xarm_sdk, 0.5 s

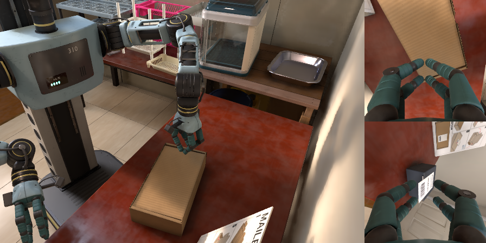R 461 -319 731, 82 -32 -47, 47 -9 88, 30, tips 19 -23 131, 19 23 131, -19 23 131, -19 -23 131. L 544 142 770, 4 -3 -100, -100 -1 -4, 2, tips 19 8 130, 19 -10 130, -19 -10 130, -19 8 130. Base. Camera 943 -335 1352, -52 59 -61, 74 68 2
right.set_servo_cartesian([461.2, -319.3, 730.9, 118.2, 4.2, 70.8])
right.set_gripper_position(230)
right.move_thumb(18.6, -23.3, 131.1)
right.move_index(18.6, 23.1, 130.9)
right.move_middle(-18.6, 23.1, 131.0)
right.move_ring(-18.6, -23.1, 130.9)
left.set_servo_cartesian([543.6, 141.6, 770.5, -177.5, -1.6, -89.7])
left.set_gripper_position(12)
left.move_thumb(18.6, 7.7, 130.1)
left.move_index(18.6, -10.0, 129.8)
left.move_middle(-18.6, -10.4, 129.8)
left.move_ring(-18.6, 7.8, 130.1)
base.move(0.0, 0.0, 0.0)

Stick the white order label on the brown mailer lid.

right.set_servo_cartesian([458.5, -366.1, 704.3, 112.2, -0.1, 74.1])
right.set_gripper_position(231)
right.move_thumb(18.6, -23.5, 131.3)
right.move_index(18.6, 23.3, 131.0)
right.move_middle(-18.6, 23.3, 131.1)
right.move_ring(-18.6, -23.3, 131.0)
left.set_servo_cartesian([531.7, 159.9, 773.5, -180.1, 0.0, -66.0])
left.set_gripper_position(32)
left.move_thumb(18.6, 10.5, 130.8)
left.move_index(18.6, -10.3, 131.2)
left.move_middle(-18.6, -9.8, 131.3)
left.move_ring(-18.6, 9.6, 131.1)
